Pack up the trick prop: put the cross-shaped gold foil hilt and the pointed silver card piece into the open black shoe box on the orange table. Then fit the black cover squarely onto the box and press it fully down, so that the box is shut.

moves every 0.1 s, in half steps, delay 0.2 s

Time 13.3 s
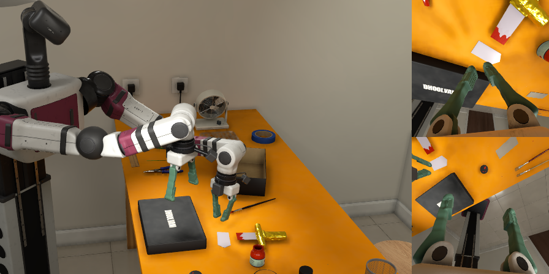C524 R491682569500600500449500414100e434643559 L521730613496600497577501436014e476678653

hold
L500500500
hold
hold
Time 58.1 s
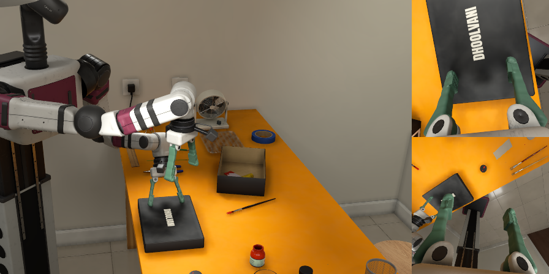C524 R491667569500600500449500414100e434628559 L473739648512589455403500475096e409691698

L477506558518520502500
L477506558518520502500
L479506559516520502500
L479506559516520502500
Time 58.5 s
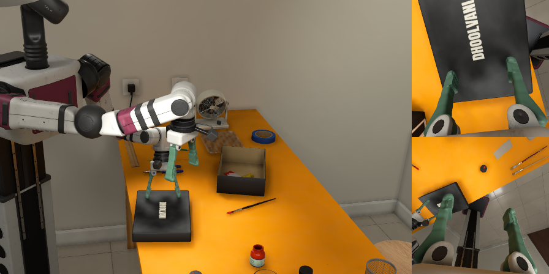C524 R491667569500600500449500414100e434628559 L468740660504594465401500490096e410686707

L479506561516520500500
L479506559516520500500
L480506557516520500500
L484506550513518499500
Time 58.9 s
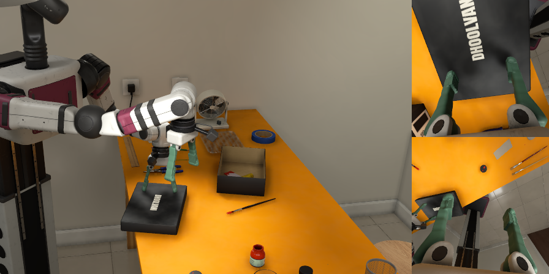C524 R491667569500600500449500414100e434628559 L464740673499597476400500505096e409680714

L488506538510512500500
L492504523506506499500
L495504511
hold
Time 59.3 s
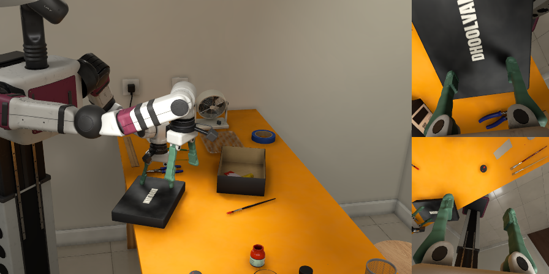C524 R491667569500600500449500414100e434628559 L461740681498599484401500516096e408676718

hold
L493506521506504499500
L486506540511508499500
L483506553515512498500
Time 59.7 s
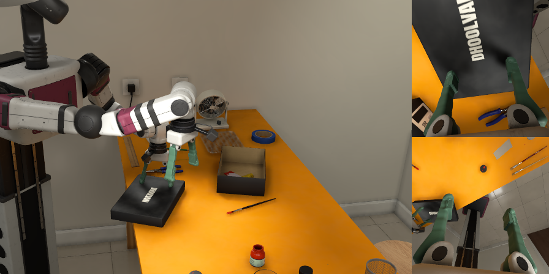C524 R491667569500600500449500414100e434628559 L461740682498599485401500517096e407675718

L481506559517512498500
L483506553515510498500
L487504542511508499500
L494498523506504499500
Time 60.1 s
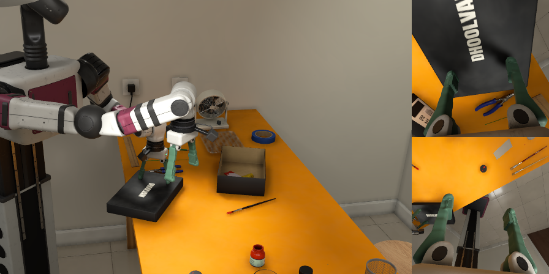C524 R491667569500600500449500414100e434628559 L457740693499600496403500525096e403671722

L498490510
L500480502
L500472500
L500472500
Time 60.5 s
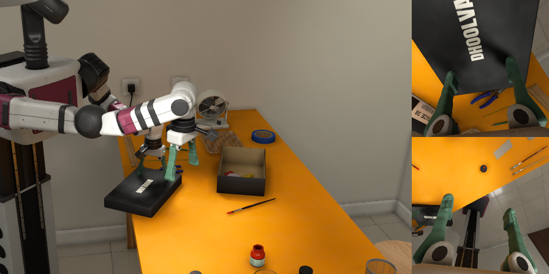C524 R491667569500600500449500414100e434628559 L456739697500600500404500527096e403667725

L500478500
L498488500
hold
hold
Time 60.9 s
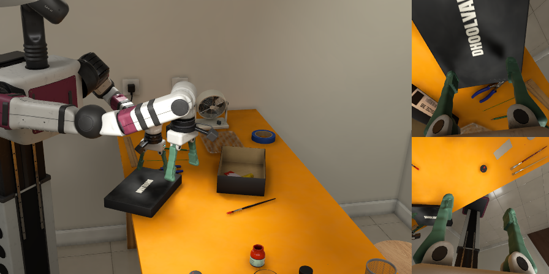C524 R491667569500600500449500414100e434628559 L456734697500600500404500527096e406661728

hold
L509496515508500492497
L519494533515498481494
L524488553523496473500
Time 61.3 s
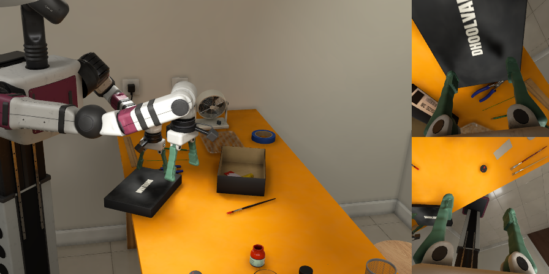C524 R491667569500600500449500414100e434628559 L457733698502600503404502527096e405661728

L526480568531496465500
L525472574534492461495
L521466573535488459491
L511462571535484457500
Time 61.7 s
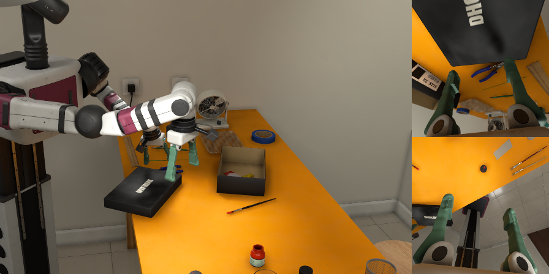C524 R491667569500600500449500414100e434628559 L463728714529592526406522525082e397660728

L500462566531478456495
L489464563528474455500
L477466558526470455495
L466472553524468454500
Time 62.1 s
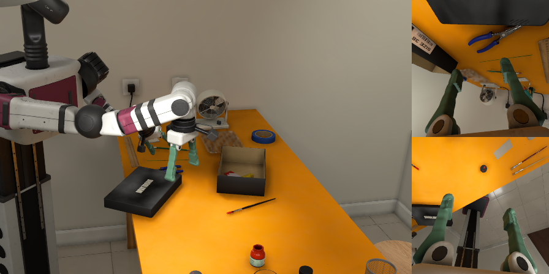C524 R491667569500600500449500414100e434628559 L463721727547574548412544518076e384662723

L455478547521468456495
L446486536521472456500
L440494524519476457495
L439500514516480461500
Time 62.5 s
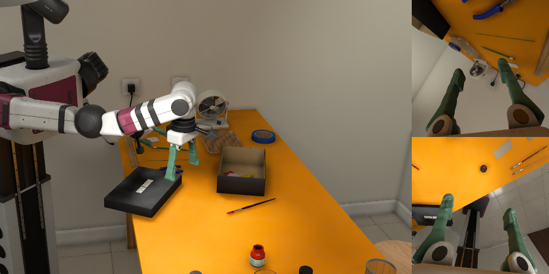C524 R491667569500600500449500414100e434628559 L454716737554547570428569509067e372665713

L439504504517486463496
L444510494516494469500
L448514485513500474497
L449518473512508476500
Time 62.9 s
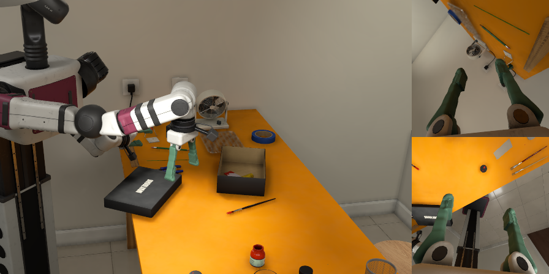C524 R491667569500600500449500414100e434628559 L440717738555522581449585512059e364668702

L448526458512514476500
L452534445509522480500
L459538434504530483500
L466544422498538485500
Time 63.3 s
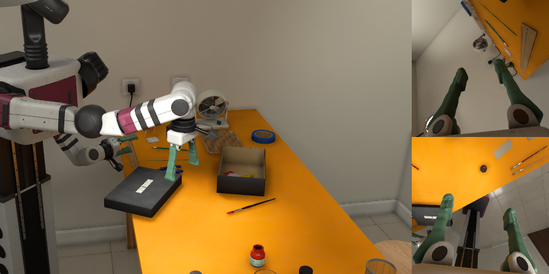C524 R491667569500600500449500414100e434628559 L429723729565505576466591523056e360671693

L472548413493542486500
L479548410487542486500
L487546412482542489500
L495536427482536491500
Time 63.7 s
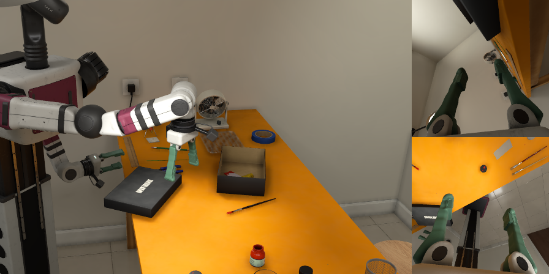C524 R491667569500600500449500414100e434628559 L422734710585499553484595526056e362676687

L498528440482530491500
L501526438477530492500
L502526435473532491500
L503522445477526494500
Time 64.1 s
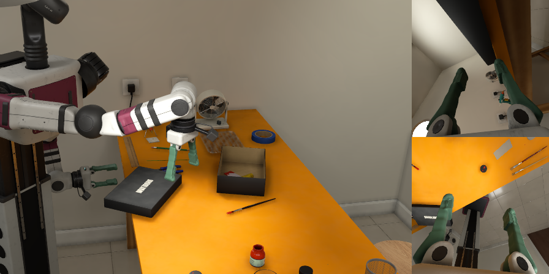C524 R491667569500600500449500414100e434628559 L420741695595500530496599513056e367681685

L503514462484518496500
L502506482492510498500
L501502496
hold
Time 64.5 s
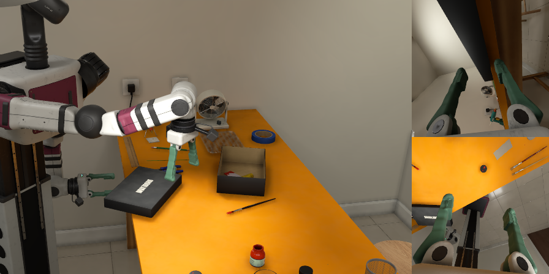C524 R491667569500600500449500414100e434628559 L420744686599500516500600500056e371685683

hold
L513500497
L525500492
L529500491
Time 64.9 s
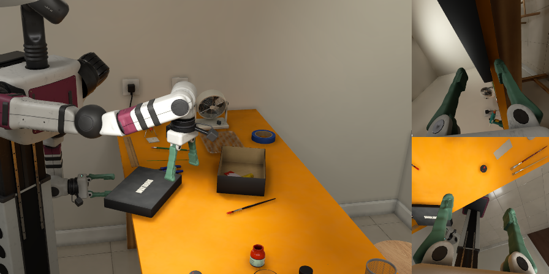C524 R491667569500600500449500414100e434628559 L421744686599500516500600500056e371685684

L529500491500498500500
L527500490
L523500491
L514500495
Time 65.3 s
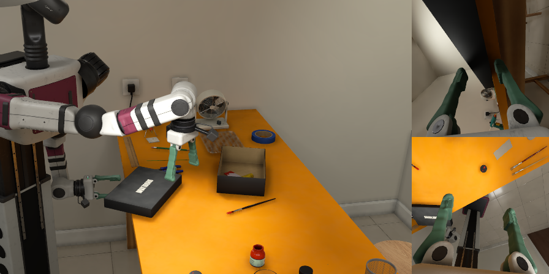C524 R491667569500600500449500414100e434628559 L428745683599500517500600500056e371685683

hold
hold
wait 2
L500498500500500500473
hold
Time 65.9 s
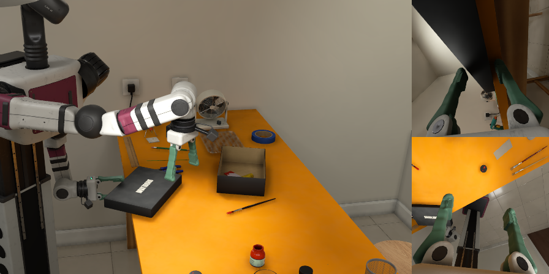C524 R491667569500600500449500414100e434628559 L430744683599500517500600500056e372685683

L500500500
hold
hold
hold
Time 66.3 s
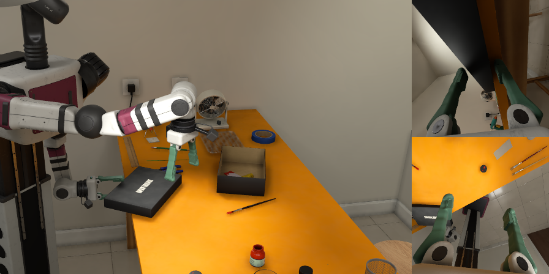C524 R491667569500600500449500414100e434628559 L430744683599500517500600500050e372685683

hold
hold
hold
hold
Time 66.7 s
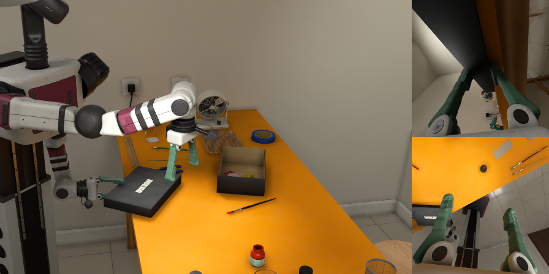C524 R491667569500600500449500414100e434628559 L430744683599500517500600500032e372685683

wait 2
L500498500
L498490500
L498480500
L500468500
L500462500
L498466500
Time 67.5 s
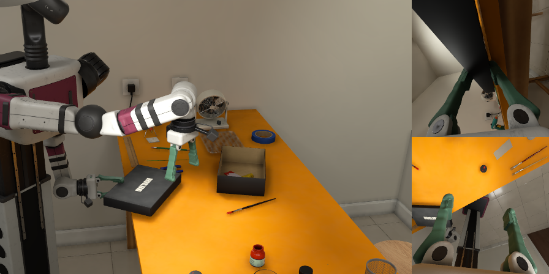C524 R491667569500600500449500414100e434628559 L430741683599500517500600500032e367682684

L500474500
L500484500
hold
hold
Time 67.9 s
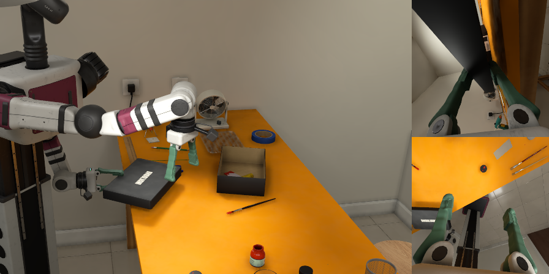C524 R491667569500600500449500414100e434628559 L430735683599500517500600500032e361677685

hold
L515488506
L533476510499496498500
L552466515500492500500
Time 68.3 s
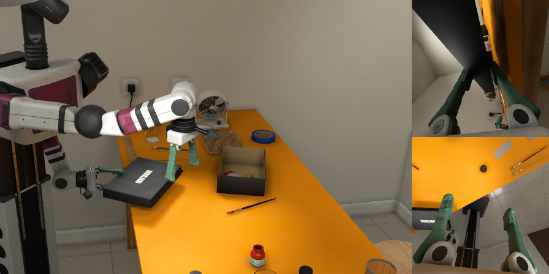C524 R491667569500600500449500414100e434628559 L431733683599500517500600500032e361676685

L566460518500492500500
L573460522500492500500
L578464526500492500500
L580470528500492498500
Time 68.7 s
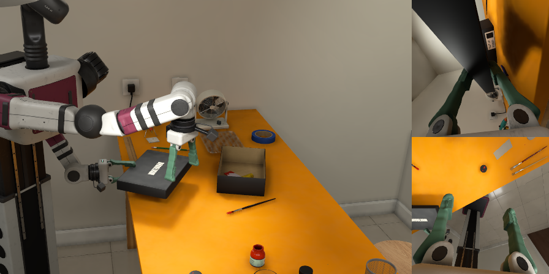C524 R491667569500600500449500414100e434628559 L445725687597500523500600500031e362675689

L581476530500492498500
L581480532500492500500
L583484533500492500500
L583490533500492498500
